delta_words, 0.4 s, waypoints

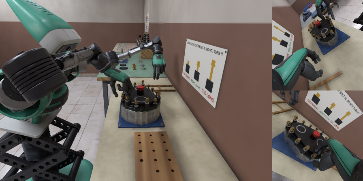R -63 303 691, 5 100 0, 100 -5 3, 30, tips 15 24 124, 24 69 125, 6 69 125, -10 40 66, -21 39 60. L 124 310 993, -1 100 2, -3 -2 100, 30, tips 15 -24 124, 24 -69 125, 6 -69 125, -10 -40 66, -21 -39 60. Base. Camera 429, 0 38 92, 100 -1 0

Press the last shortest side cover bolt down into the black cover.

R right 2 up 60 near 4 open 1t500501500i500500500m500500500r500499500l500500500 L right 0 open 1t500500500i500500500m500500500r500500500l500500500 B500500500
